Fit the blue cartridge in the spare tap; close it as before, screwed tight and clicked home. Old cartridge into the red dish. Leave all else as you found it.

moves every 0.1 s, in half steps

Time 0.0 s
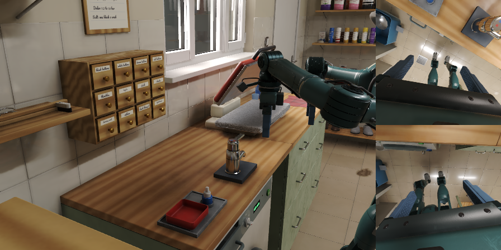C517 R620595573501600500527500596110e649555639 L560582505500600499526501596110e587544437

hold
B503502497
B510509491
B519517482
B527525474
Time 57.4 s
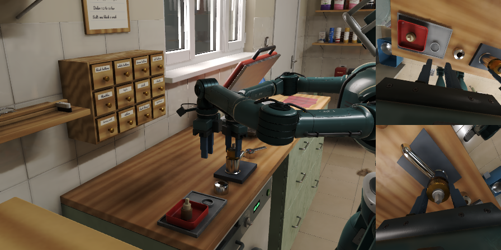C517 R542623555500600500550500414047e602562597 L513601502501600500546499589030e548553436

R501502502500608500500
R501502502500608500500
R501502502500608500500
R501502502500610500500
R501502502498610501500
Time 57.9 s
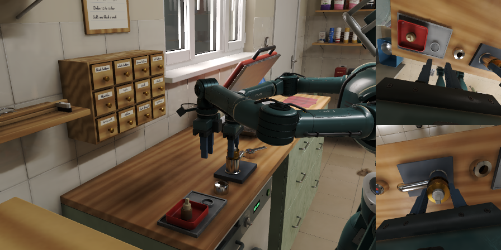C517 R542623555500600501448501415047e602563597 L513601502501600500546499589030e548553436

R501502502498610501500
R501502502500608500500
R501502502500608500500
R501502502498608501500
R501502502500610500500
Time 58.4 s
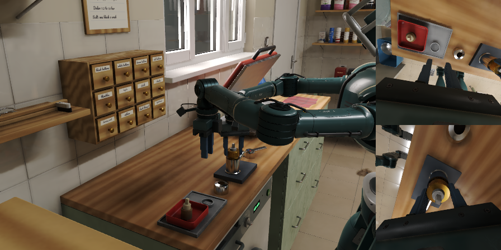C517 R542623555500600500401501485047e603564597 L513601502501600500546499589030e548553436

R501502502500608500500
R501502502500600500500
R501502502500586500500
R501500502500554500500
R501502502500520500511
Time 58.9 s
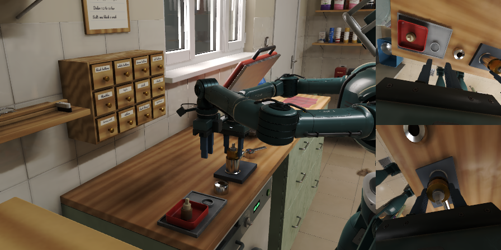C517 R542623555500600500420500561047e603564597 L513601502501600500546499589030e548553436

hold
R500504500
hold
R499500498500500500500
hold
hold
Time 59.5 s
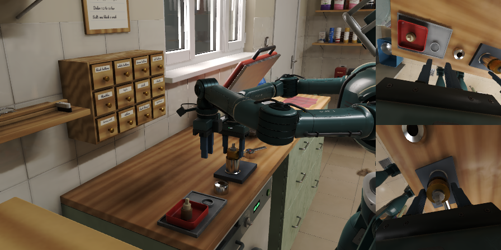C517 R542624555500600500421500561058e603565597 L513601502500600500546499589030e548553436

hold
R500500500
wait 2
R500500500500462500500
R500500500500424500500
R500500500500398500500
R500500500500390500500
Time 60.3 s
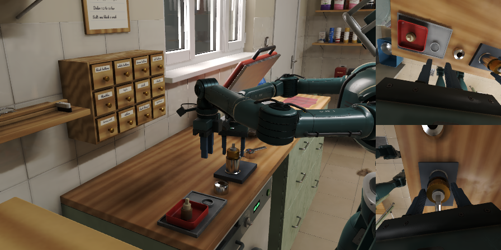C517 R542624555501600500402500520058e603564597 L513601502501600500546499589030e548553436

R500500500500384500500
R500500500500384500500
R500500500500384500500
R500500500500384500500
R500500500498384501500
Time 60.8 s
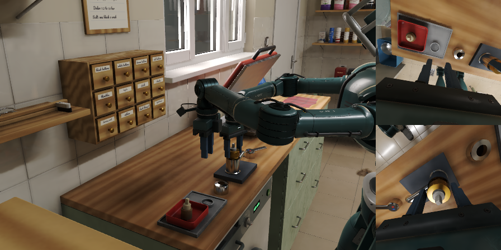C517 R542624555501600500432501426058e603564597 L513601502501600500546499589030e548553436

R500500500498382501500
R500500500501384502500
R500500500501384502500
R500500500500382500500
R500500500500382500500
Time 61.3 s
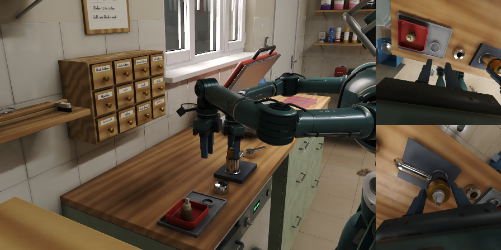C517 R542624555500600500531500405058e603563597 L513601502501600500546499589030e548553436

R500500500500384500500
R500500500500384500500
R500500500500384500500
R500500500500384500500
R500500500500384500500
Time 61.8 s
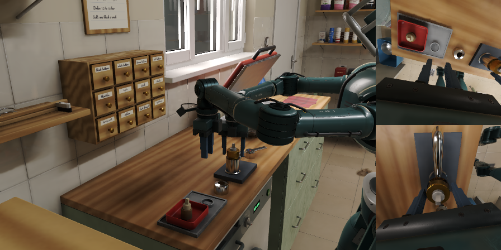C517 R542624555500600500595500469058e603563597 L513601502501600500546499589030e548553436

R500500500500386500500
R500500500500392500500
R500500500500408500500
R500500500500444500500
R500500500500478500500
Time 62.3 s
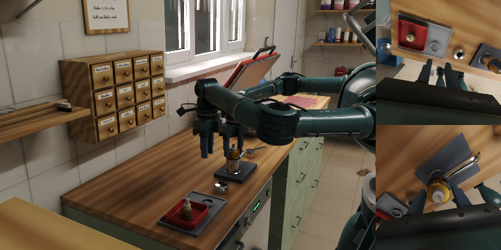C517 R542624555500600500582499557058e602562597 L513601502501600500546499589030e548553436

hold
R500500500500500500460
R500500500500500500460
R500500500500500500460
R501500502500502500460
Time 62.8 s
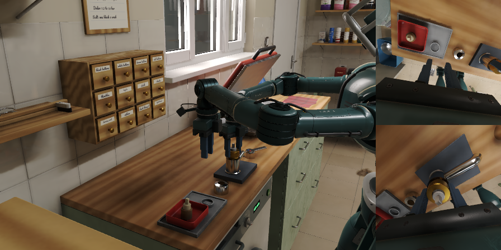C517 R542624555500600500580500560047e602562597 L513601502501600500546499589030e548553436

R501500502500508500490
R501500502500538500490
R501500502500572500490
R501500502500598500500
R501500502500610500500
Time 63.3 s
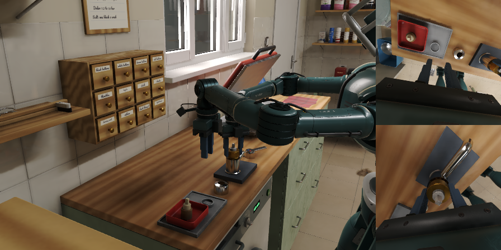C517 R542624555500600500598500520047e603563597 L513601502501600500546499589030e548553436

R501500502500616500500
R501500502500618500500
R501500502500618500500
R501500502500618500500
R501500502498616501500
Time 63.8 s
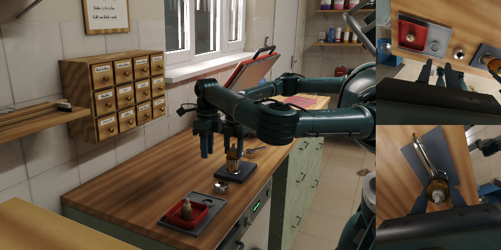C517 R542624555500600501566500425047e602563597 L513601502501600500546499589030e548553436

R501500502498616501500e502498504
R501500502500618500500
R501500502499618498500
R501500502497618499500
R501498502498616501500
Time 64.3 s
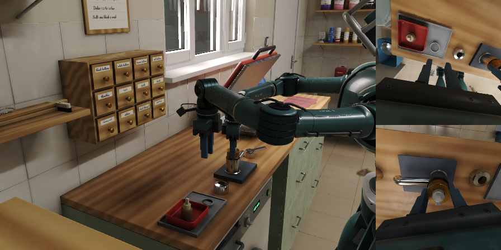C517 R542624555500600501468501405047e603563597 L513601502501600500547499589030e548553436

R501498502498616501500
R501498502498618501500
R501498502498616501500
R501498502498616501500
R501498502500616500500
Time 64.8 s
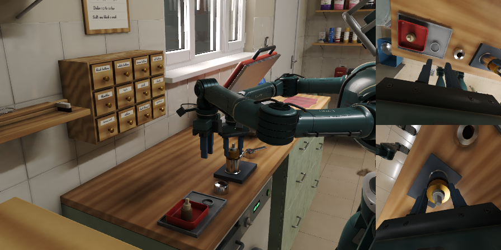C517 R542624555501600500402501479047e603564597 L513601502501600500546499589030e548553436

R501498502500616500500
R501498502500606500500
R501498502500592500500
R501498502500558500500
R501498502500522500511
